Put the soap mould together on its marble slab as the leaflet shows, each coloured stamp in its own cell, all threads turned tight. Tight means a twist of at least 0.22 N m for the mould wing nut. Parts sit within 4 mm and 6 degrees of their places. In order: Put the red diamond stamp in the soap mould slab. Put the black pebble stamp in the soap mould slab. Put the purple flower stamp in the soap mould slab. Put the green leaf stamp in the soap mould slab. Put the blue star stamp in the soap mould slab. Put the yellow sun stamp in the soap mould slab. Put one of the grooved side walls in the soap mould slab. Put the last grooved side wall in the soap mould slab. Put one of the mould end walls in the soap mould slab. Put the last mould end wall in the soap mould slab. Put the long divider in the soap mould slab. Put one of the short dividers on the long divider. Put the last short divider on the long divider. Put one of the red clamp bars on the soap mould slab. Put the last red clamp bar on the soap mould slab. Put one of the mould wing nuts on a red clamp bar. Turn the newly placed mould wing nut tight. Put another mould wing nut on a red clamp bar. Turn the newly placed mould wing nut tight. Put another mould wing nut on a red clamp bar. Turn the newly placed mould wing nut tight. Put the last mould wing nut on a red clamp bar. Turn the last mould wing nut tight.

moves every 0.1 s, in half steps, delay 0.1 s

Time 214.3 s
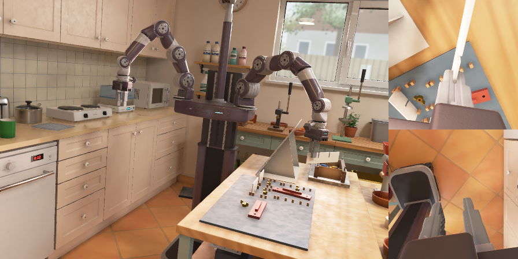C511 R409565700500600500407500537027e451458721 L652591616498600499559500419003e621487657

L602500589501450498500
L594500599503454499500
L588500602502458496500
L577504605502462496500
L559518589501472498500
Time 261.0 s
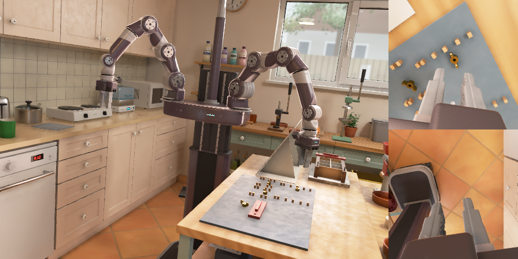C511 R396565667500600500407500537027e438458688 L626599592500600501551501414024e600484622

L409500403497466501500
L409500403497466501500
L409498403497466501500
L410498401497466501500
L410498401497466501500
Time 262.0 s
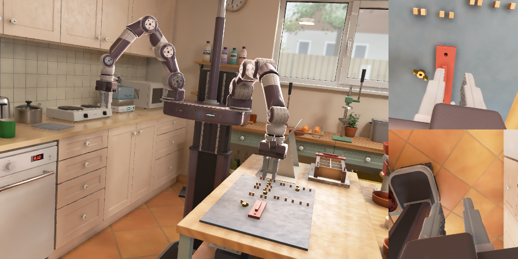C511 R396566667500600500407500537027e438458688 L578601540500600500591501460024e571506597

L483560482
L494552494497498501500
L501534498
L502516501
hold
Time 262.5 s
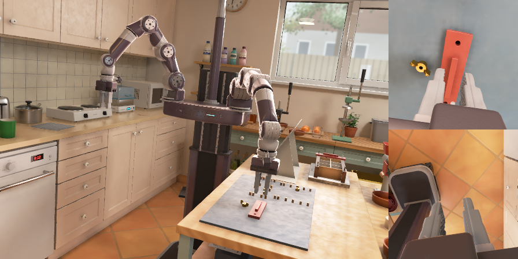C511 R396565667500600500407500537027e438458688 L574613536499600500593501464024e570517594

L499500502500500500500
hold
L502498501
L502498501
L502506501
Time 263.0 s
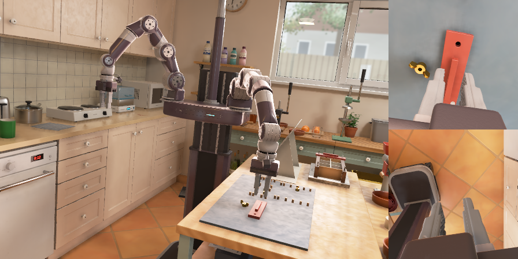C511 R396566667500600500407500537027e438458688 L574614536499600500593500464024e570517594

L502514501
L500526500
L500534500
L499530502
L501522503
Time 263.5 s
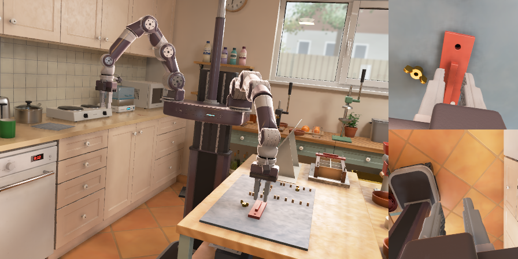C511 R396566667500600500407500537027e438458688 L574620536499600500593501464024e570525593

L501514503
L502508501
hold
hold
hold
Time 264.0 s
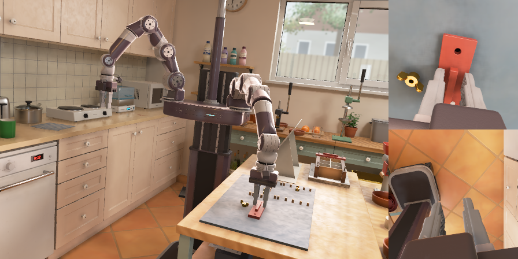C511 R396566667500600500407500537027e438458688 L574624536499600500593500464024e570527593

hold
hold
L502498505
hold
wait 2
L502498501500500500476
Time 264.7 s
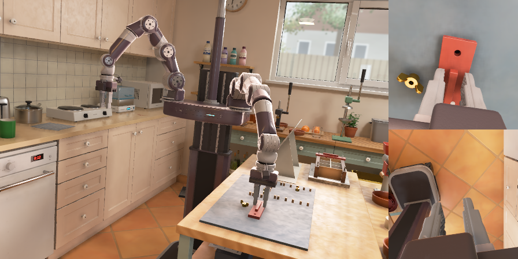C511 R396566667500600500407500537027e438458688 L574624536499600500593500464024e570526593

hold
hold
hold
L501490503
L501478503
L499454502
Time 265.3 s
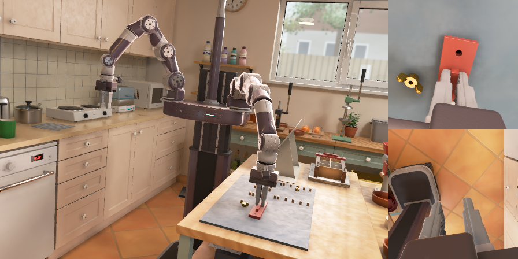C511 R396566667500600500407500537027e438458688 L575623536499600500593501464009e570525593

L500428504497500501500
L502412505
L503408506500502500500
L516418517502506501500
L536436535502514501500
